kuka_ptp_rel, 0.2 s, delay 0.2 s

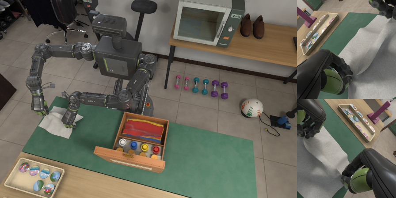R joints 80 81 -75 109 82 -58 12, 475 -369 820, 2 0 -100, 96 30 2, 0, tips 14 41 123, 17 54 125, 4 54 125, -13 47 122, -28 49 110. L joints 88 -10 -92 74 54 -72 69, 493 -202 777, 1 -1 -100, -93 37 -1, 0, tips 16 -43 122, 23 -55 125, 4 -55 124, -12 -50 122, -28 -52 109. Torso joints 235. Base. Camera 861 398 1864, -53 -12 -84, -24 97 1

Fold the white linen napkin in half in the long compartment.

R: PTP_REL {A1 0.49, A2 -0.15, A3 0.96, A4 -0.03, A5 0.24, A6 -1.44, A7 0.54}
L: PTP_REL {A1 1.12, A2 0.15, A3 0.96, A4 0.39, A5 0.98, A6 -0.97, A7 -0.45}
L: SET_middle({middle_x -0.3, middle_y 1.2, middle_z -0.4})
L: SET_ring({ring_x 0.0, ring_y 0.9, ring_z 0.0})
SET_torso({t1 -7.2})
